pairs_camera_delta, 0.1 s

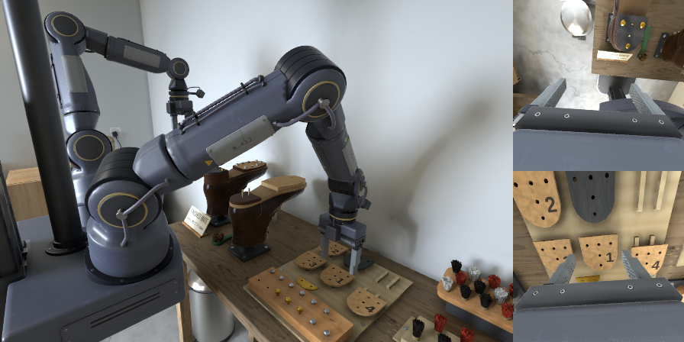R 217 238 713, 0 96 27, 62 21 -76, 79. L -269 -132 977, 0 96 27, 63 20 -75, 110. Base. Camera 473, 0 -96 -27

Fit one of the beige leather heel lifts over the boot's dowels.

R: position x=+0 y=+4 z=+1 | L: position x=+0 y=+0 z=+0 | base forward=+0 left=+0 turn_left=+0.0
